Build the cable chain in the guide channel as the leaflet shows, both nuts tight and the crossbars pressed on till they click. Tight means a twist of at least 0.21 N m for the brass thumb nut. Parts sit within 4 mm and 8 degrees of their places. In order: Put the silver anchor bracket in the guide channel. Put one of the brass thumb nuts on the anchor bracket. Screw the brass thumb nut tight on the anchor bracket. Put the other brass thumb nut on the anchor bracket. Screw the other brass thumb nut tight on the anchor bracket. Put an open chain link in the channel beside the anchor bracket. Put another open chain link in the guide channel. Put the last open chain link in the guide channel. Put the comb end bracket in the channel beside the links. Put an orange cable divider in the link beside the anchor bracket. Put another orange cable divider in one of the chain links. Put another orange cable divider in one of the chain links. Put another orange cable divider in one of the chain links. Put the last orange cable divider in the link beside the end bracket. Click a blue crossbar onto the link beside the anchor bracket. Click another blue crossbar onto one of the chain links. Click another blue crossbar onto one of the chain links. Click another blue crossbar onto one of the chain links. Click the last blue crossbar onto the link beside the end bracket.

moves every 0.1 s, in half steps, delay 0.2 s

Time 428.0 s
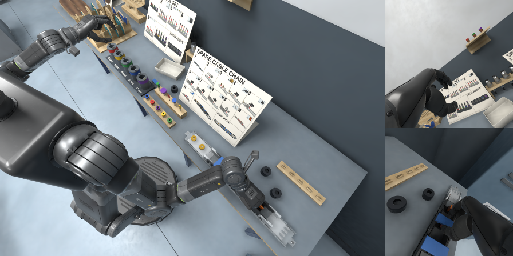C563 R551694272508599507569499427008t516530624i516561626m507545563r490543556l478542551e461678265 L404623432549571551451571449041t515481624i524425625m506426625r490460566l478461559e296639389

R500506500e500498494
R500508500
R500510500
hold
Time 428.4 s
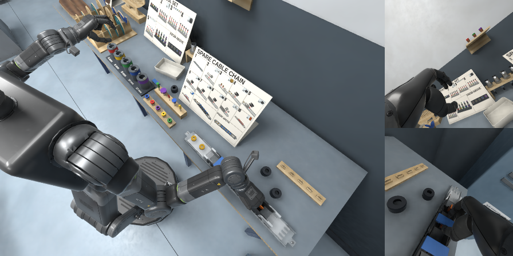C563 R551694272509599507569499427008t515530624i516561626m507545563r490543556l478542551e461678264 L404623432549571551451571449041t515481624i524425625m506426625r490460566l478461559e296639389

hold
R502500501500500500500 L502496501
hold
hold
hold
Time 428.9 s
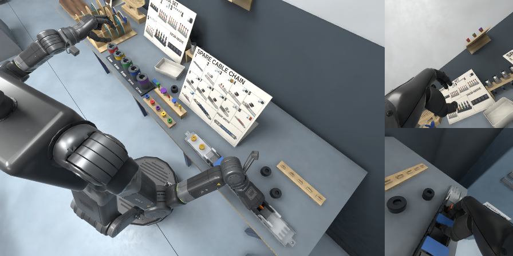C563 R551694272509599507569499427008t515530624i516561626m507545563r490543556l478542551e461678264 L404623432549571551451571449041t515481624i524425625m506426625r490460566l478461559e297638389

hold
R501500502 L501496502
hold
L502498499
hold
Rt502514496i502486495
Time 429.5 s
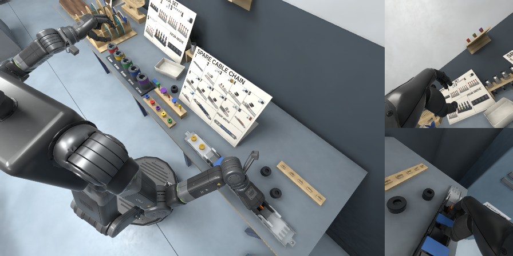C563 R551694272509599507569499427008t515530624i516561626m507545563r490543556l478542551e461678264 L404622432549571551451571449041t515481624i524425625m506426625r490460566l478461559e297638389

Rt500504499i500496499 L501500502
Rt500499500i500501500
Rt500499500i500501500
Rt500498500i500501500
Rt500498500i500502500
Rt500494500i500507500m500500502r500499502l500499501
R500498500t500494500i500508499m500498504r500498504l501498503
Rt500496500i500505499m499498508r500497504l501498506
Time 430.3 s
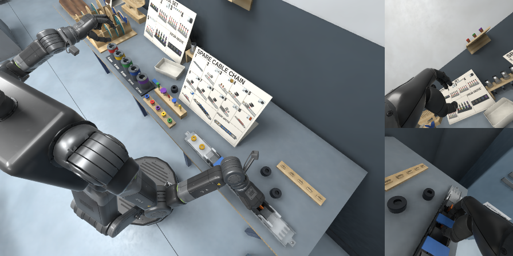C563 R551694272509599507569499427015t515526624i515566626m507545563r490543556l478542551e461678265 L404622432549571551451571449041t515481624i524425625m506426625r490460566l478461559e297638389

Rt500499500i500502500m499499507r500500505
R500496500m500500506r500500503l500500503
R500488500501500502500m500500502r500500502l500500502
R500478500m500500502r500500502l500500502
